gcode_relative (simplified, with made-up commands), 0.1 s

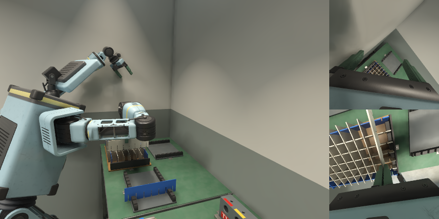R 405 -228 152, 0 0 -100, -53 -84 0, 1. L 666 67 539, 61 -18 -77, 2 -97 25, 110. Base. Camera -339 -1067 580, 79 59 -20, 60 -80 3

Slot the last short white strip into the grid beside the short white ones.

T1 G91 G1 X1.3 Y1.8 Z-7.0 A0.0 B0.0 C0.0 S0.0
